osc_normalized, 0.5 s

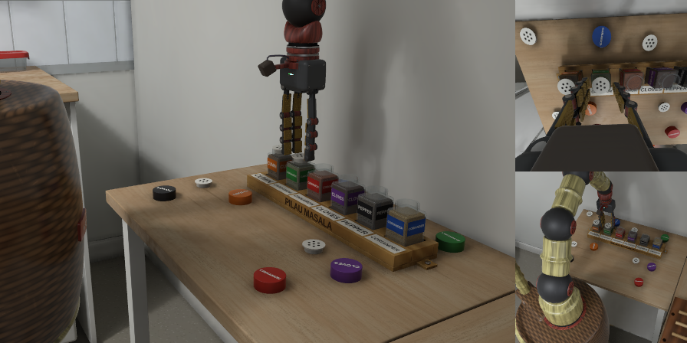R 592 317 110, 1 0 -100, 37 -93 1, 49. Base. Camera 325 -761 416, 16 94 -31, 99 -16 1

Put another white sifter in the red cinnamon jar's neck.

[0.042, 0.270, 0.197, 0.029, -0.051, 0.000, 0.20, 0.000, 0.000, 0.000]
